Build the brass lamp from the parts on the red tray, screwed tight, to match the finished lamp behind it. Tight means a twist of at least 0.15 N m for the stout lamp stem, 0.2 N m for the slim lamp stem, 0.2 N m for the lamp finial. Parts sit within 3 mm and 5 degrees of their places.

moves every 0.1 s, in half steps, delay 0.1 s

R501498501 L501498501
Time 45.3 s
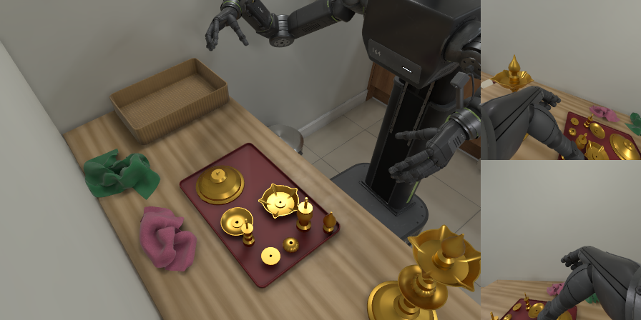C548 R481626469528549418418468453080t513490603i518589604m503590605r489590602l476588586e522667555 L567637370425558531536496593081t513510603i518411604m503411605r489410602l476412586e676645374

R501496501 L501494501
R501486501e500486500 L501486501e500486500
R501472501e500472500 L501472501e500472500
R503454503e500456500 L503456503e500456500
R503442503e497446497 L503442503e500444497
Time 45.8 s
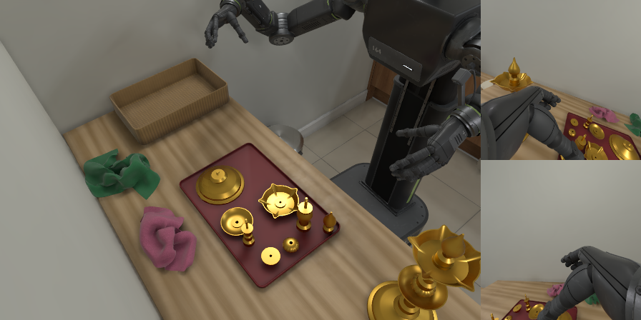C548 R481621469528549418418468453080t513490603i518589604m503590605r489590602l476588586e522663555 L567631370425558531536496593081t513510603i518411604m503411605r489410602l476412586e676641374

R503432503e494440498 L503432503e497436495
R501438501e497444497 L501438501e498440496
R501440501e497444497 L501440501e499442499
R501444501e499446499 L501444501e500444500
R501448501e500448500 L501448501e500446500
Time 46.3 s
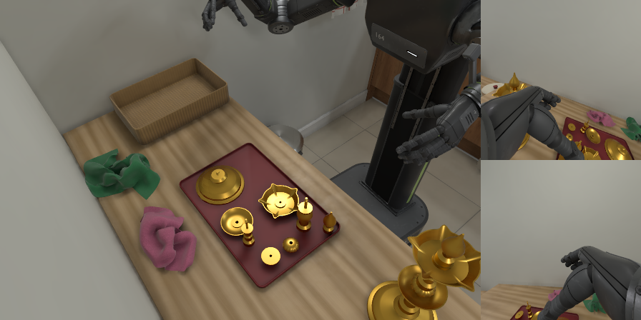C548 R481609469528549418418468453080t513490603i518589604m503590605r489590602l476588586e521651554 L567620370425558531536496593081t513510603i518411604m503411605r489410602l476412586e675629373

R503448503e500448500 L501448501e500448500
R503448503e500448500 L501448501e500448500
R501446501e500446500 L501446501e500446500
R501446501e500446500 L503446503e500444500
R501444501e499446499 L503444503e500444500
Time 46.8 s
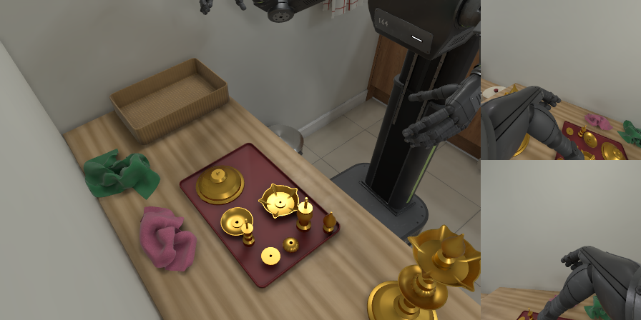C548 R481598469528549418418468453080t513490603i518589604m503590605r489590602l476588586e521640555 L567609370425558531536496593081t513510603i518411604m503411605r489410602l476412586e675618373

R503446503e500448497 L503446503e500446500
R503450503e501450499 L501450501e501448501
R501460501e507456501 L501460501e503454503
R501474501 L501474501e503468503
hold
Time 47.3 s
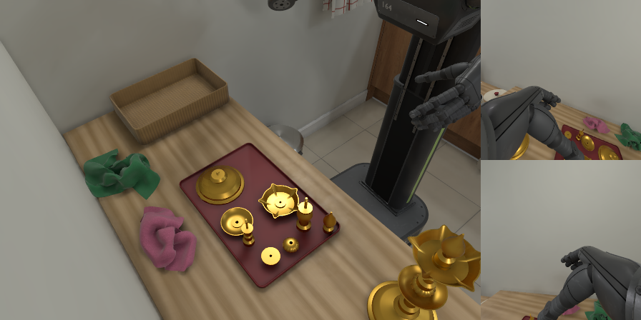C548 R481589469528549418418468453080t513490603i518589604m503590605r489590602l476588586e522630555 L567600370425558531536496593081t513510603i518411604m503411605r489410602l476412586e676608374

hold
hold
hold
B504501501
B513505504
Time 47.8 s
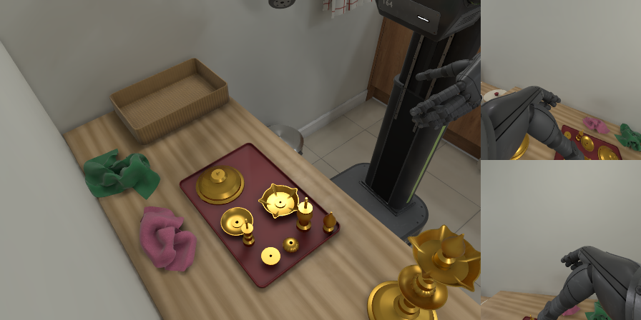C548 R480588468528549418418468453080t513490603i518589604m503590605r489590602l476588586e522630554 L567599370425558531535496593081t513510603i518411604m503411605r489410602l476412586e675608374

B525509508
B536513512
B544516514
B549518516
B550518516
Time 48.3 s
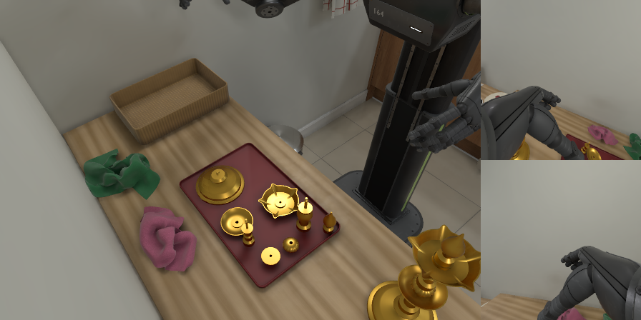C548 R466589442533549419421468448080t513490603i518589604m503590605r489590602l476588586e506630533 L557599348423558527531496595081t513510603i518411604m503411605r489410602l476412586e668607359

B546516515
B539514513
B530511510
B519507506
hold
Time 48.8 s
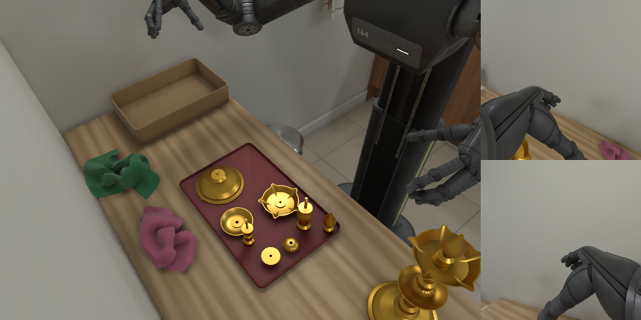C548 R458589422536549421423468445080t513490603i518589604m503590605r489590602l476588586e492630512 L552599331422558524527496596081t513510603i518411604m503411605r489410602l476412586e661608346

hold
hold
hold
hold
L497502494
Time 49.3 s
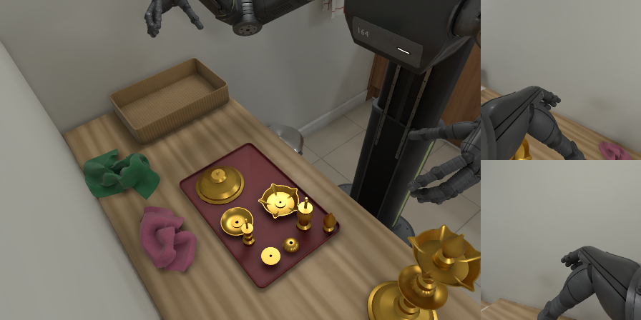C548 R458588423536549420423468446080t513490603i518589604m503590605r489590602l476588586e491630512 L552599333422558524527496596081t513510603i518411604m503411605r489410602l476412586e661608345

hold
hold
hold
hold
hold
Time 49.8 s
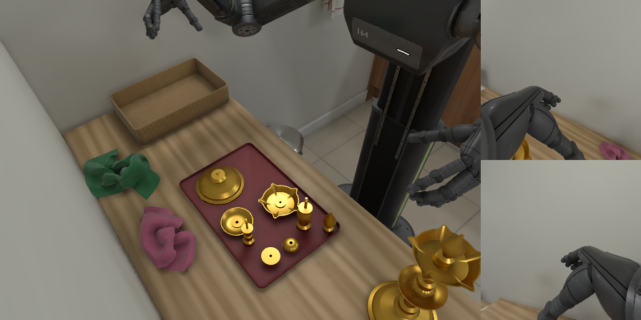C548 R458588423536549421423468445080t513490603i518589604m503590605r489590602l476588586e491630512 L553599332422558524527496596081t513510603i518411604m503411605r489410602l476412586e661608345

hold
hold
hold
R509496497497498494500
R519490485492494483500e497500494
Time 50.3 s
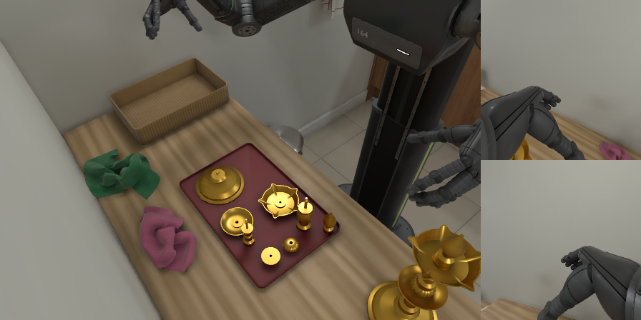C548 R458588422536549421422468445080t513490603i518589604m503590605r489590602l476588586e491630512 L552599332422558524527496596081t513510603i518411604m503411605r489410602l476412586e661608345

R533484468484488466500e495500489
R548476452476480446500e493500481
R564464440470472424500e492500474
R574454430467464401500e490498469
R579446426468458376500e488498461
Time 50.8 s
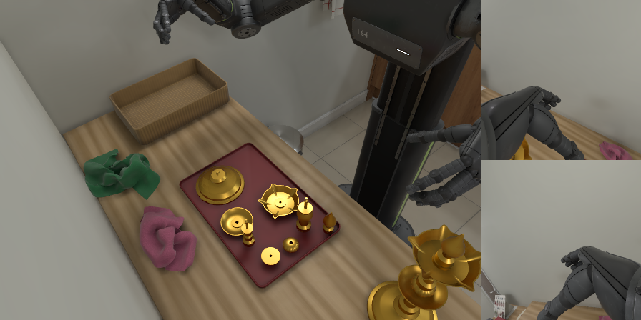C548 R469582412562515423423492437080t513490603i518589604m503590605r489590602l476588586e490629508 L552599332422558524527496596081t513510603i518411604m503411605r489410602l476412586e661608345

R576442423475452354500e487498457
R566444421484444331500e487496452
R552454415494438313500e487494449
R535474406509434297500e486490444
R519504394525430284500e486488444
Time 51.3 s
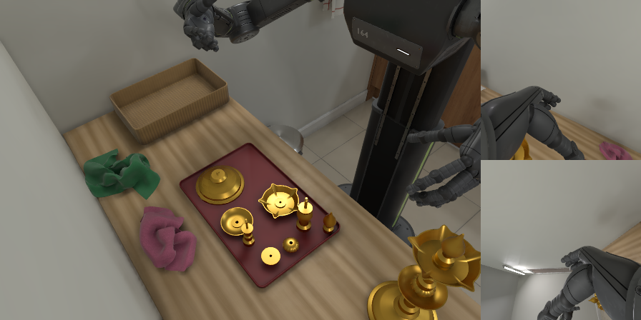C548 R482568393541422452497552414080t513490603i518589604m503590605r489590602l476588586e487628498 L552599332422558524527496596081t513510603i518411604m503411605r489410602l476412586e661608345

R511540380539428276500e486484442
R512582367552432272500e488480440
R528626361563438270500e488476437
R556662362575448273500
R591694372586460282500
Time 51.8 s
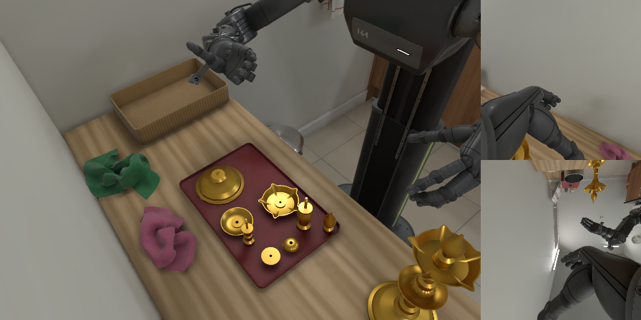C548 R483586367455452424585504448080t513490603i518589604m503590605r489590602l476588586e485625484 L552599332422558524527496596081t513510603i518411604m503411605r489410602l476412586e661608345

R622714396596476299500e488454423
R641728433604494319500e490446422
R641728477609514342500e491442426
R625720519610530369500e495442431
R605700553605542396500e498444439
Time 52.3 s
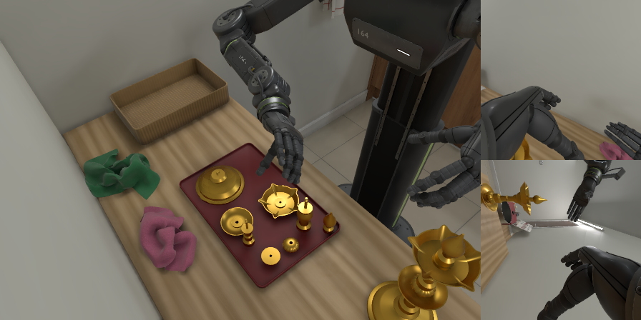C548 R510636353472569433547449428080t513490603i518589604m503590605r489590602l476588586e484617469 L553599332422558524527496596081t513510603i518411604m503411605r489410602l476412586e661608345

R580672573597548419500e500448445
R556642582585550442500e503454451
R537610580570546461500e503460459
R522580570554538476500e502468470
R513552551539528486500e503478477
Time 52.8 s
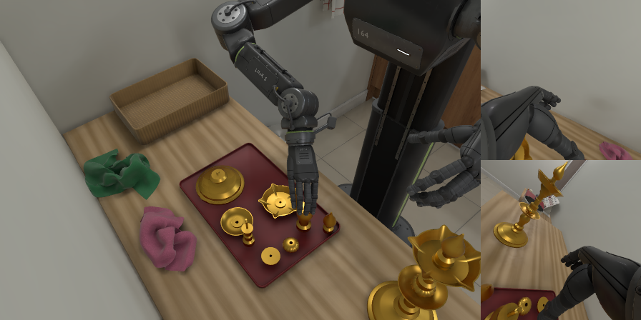C548 R523667370497599490501490401080t513490603i518589604m503590605r489590602l476588586e484609460 L552599332422558524527496596081t513510603i518411604m503411605r489410602l476412586e661608345

R508528531523516492500e502486487
hold
hold
hold
hold
hold
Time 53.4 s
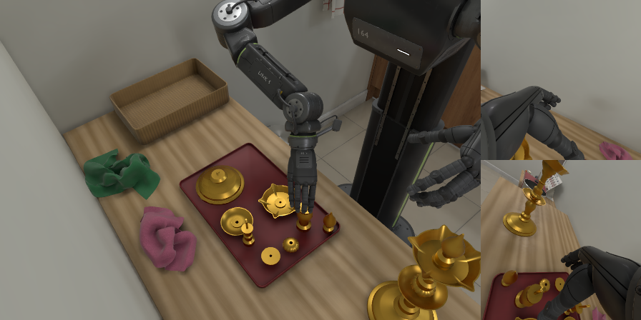C548 R524671374500600500494500400080t513490603i518589604m503590605r489590602l476588586e485607459 L552599332422558524527496596081t513510603i518411604m503411605r489410602l476412586e661608345

R500498503
R501496504
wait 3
R500524503t500502501i500498501m500497500r500497500l500498501
R500550503500502500500t500508501i500492501m500492500r500492500l500494503
R501574504t500511501i500488501m500488500r500488500l500492504
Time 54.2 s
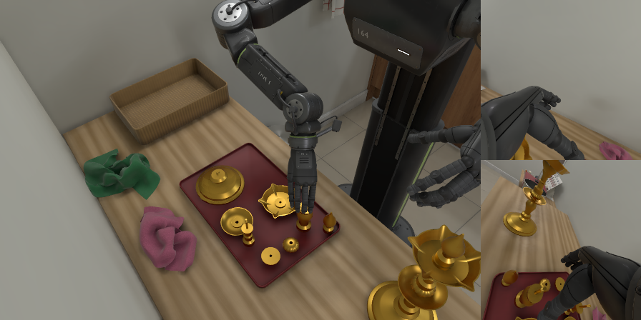C548 R524674374500600500494500400080t513493604i518586605m503586605r490586602l476585587e485609459 L553599332422558524527496596081t513510603i518411604m503411605r489410602l476412586e661608345

R501586504t500512500i500488500m500488500r500488500
R503588506t500504501i500499500m500499500r500495500l500495502e521552496
R504584504t500517500i500493500m500496500r500495500l501494502e521546496
R503572503t500504500i500496500m500496500e521540496
R500560503t500513499i500493500e518534499
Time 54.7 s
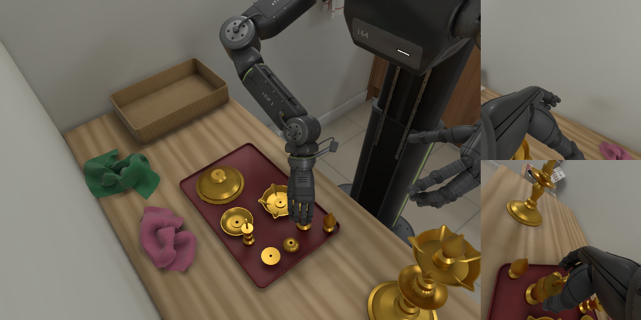C548 R524691374500600501493501400051t513510605i518572606m503575605r490574602l477576591e490620458 L552599332422558524527496596081t513510603i518411604m503411605r489410602l476412586e661608345

R500546503t502525495i500486499m500490499l500498501e516528499
R501534504t500496500i500501500m500499500l499500500e511520498
R500520500t500492500
Rt499488500i500508500
R500504500t500494499i500503500
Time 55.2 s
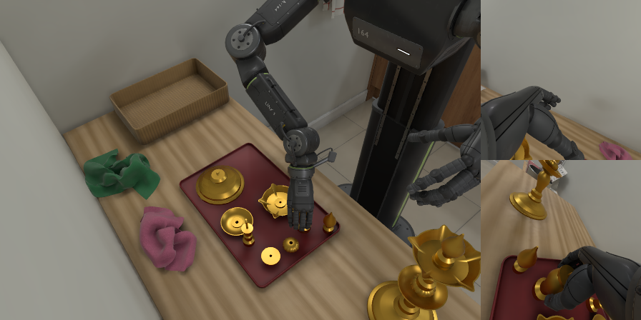C548 R524698374500600500493500400053t513506605i518572606m503572605r490573602l476575592e492624458 L553599332422558524527496596081t513510603i518411604m503411605r489410602l476412586e661608345

Rt500499500
R500500506l501500500
Rt500502500
Rt500505500i500496500m500495500r500495500l500494500
hold
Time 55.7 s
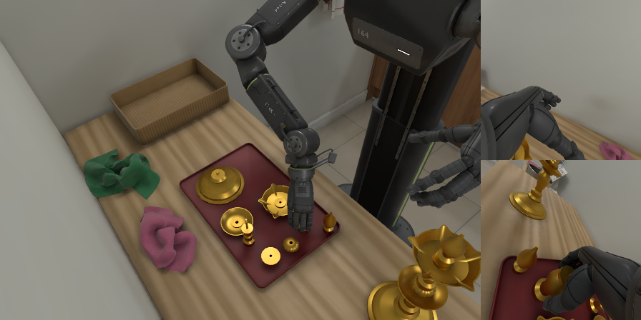C548 R524698374500600500493500400052t513507605i518572606m503572605r490572602l477573592e492624458 L553599332422558524527496596081t513510603i518411604m503411605r489410602l476412586e661608345

Rt500505500i500496500m500495500r500495500l500495500
Rt500504500i500496500m500495500r500495500l500495500
Rt500504500i500495500m500495500r500495500l500494500
Rt500499500i500495500m500495500r500495500l500495500
Ri500495500m500495500r500495500l500495500
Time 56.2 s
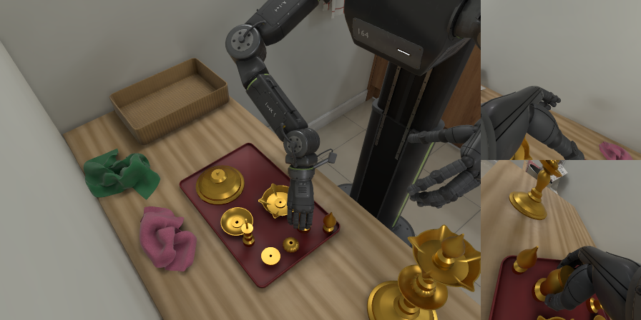C548 R524698374500600500493500400041t513511605i518565606m503563605r490564602l477564592e492624458 L553599332422558524527496596081t513510603i518411604m503411605r489410602l476412586e661608345

Ri500494500m500495500r500495500l500495500
Ri500494500m500495500r500495500l500495500
Ri500494500m500495500r500495500l500495500
Ri500494500m500495500r500495500l500495500
Rt500505499i500497499m500499499r500494500l500496500
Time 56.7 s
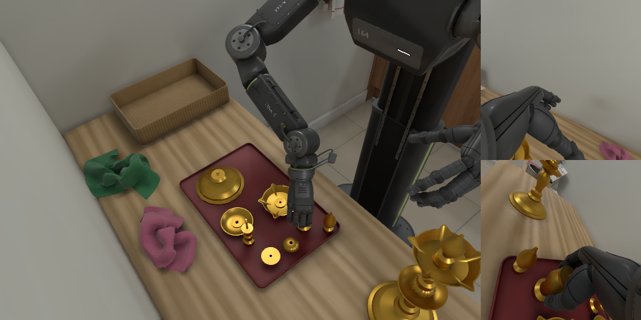C548 R524698374500600500493500400035t513509605i518558606m503557606r490556602l477556592e492624458 L553599332422558524527496596081t513510603i518411604m503411605r489410602l476412586e661608345

Rt500512499i500494498m500498499
Rt501519497i500490497m500496498
Rt501520497i499489497m500494498
R500496503t501521496i499487496m500492497l500499500
R500490503i499486496r500498500l500498500
R500482503m501492498l500498500
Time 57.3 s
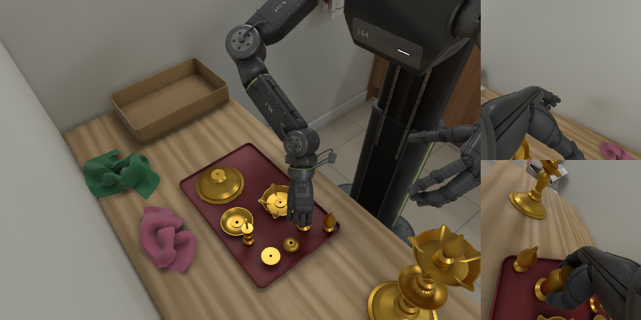C548 R524698374500600500493500400031t513513604i518557605m503557605r490552602l477553592e492624458 L552599332422558524527496596081t513510603i518411604m503411605r489410602l476412586e661608345

R500466503
R500446503
R501446504
R503456503
Ri499489497r500496499
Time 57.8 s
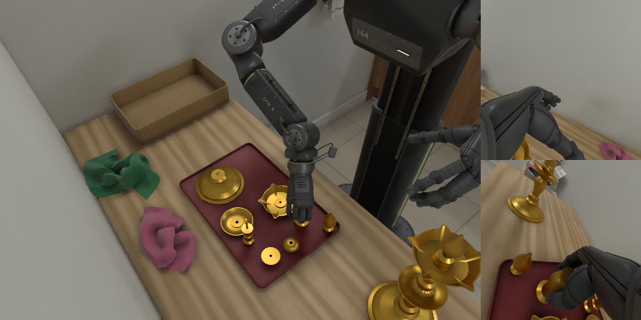C548 R524691374500600500493500400031t513513604i518555605m504557606r490550602l477552592e489620459 L552599332422558524527496596081t513510603i518411604m503411605r489410602l476412586e661608345

hold
hold
hold
R483478514499492499500
R462464527499482499500e470454526
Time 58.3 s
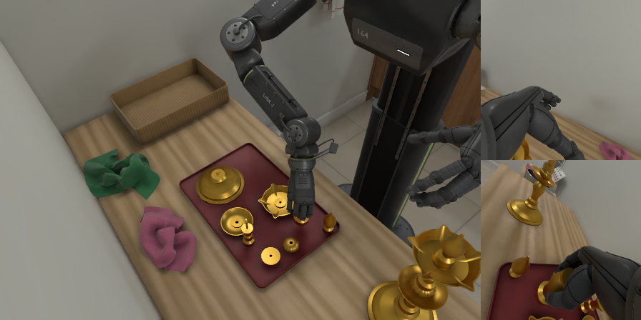C548 R523689374500600500494500400030t514513604i517554605m504557606r489550603l477551592e489619459 L552599332422558524527496596081t513510603i518411604m503411605r489410602l476412586e661608345

R435456545499472499500e455426543
R418458558500464497500e453406547
R405466568503458497500e458388543
R398470569503456497500t498520496i500491498m500491497r501497499e468396539
R395476566500460497500e476438553
